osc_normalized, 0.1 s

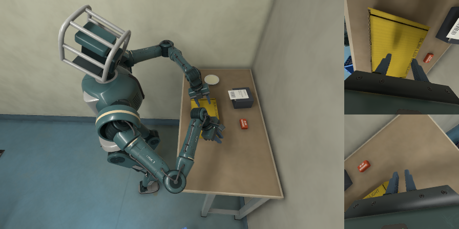R 499 -271 130, 49 -24 -84, -59 -80 -11, 18. L 494 -23 130, 29 -19 -94, 93 -18 33, 54. Base. Camera 225 -693 965, 7 60 -79, 98 -20 -7

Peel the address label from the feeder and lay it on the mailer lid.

[0.035, 0.029, 0.031, 0.085, 0.053, 0.035, 0.67, 0.094, 0.050, 0.007, -0.010, -0.093, 0.015, 0.19, 0.000, 0.000, 0.000]
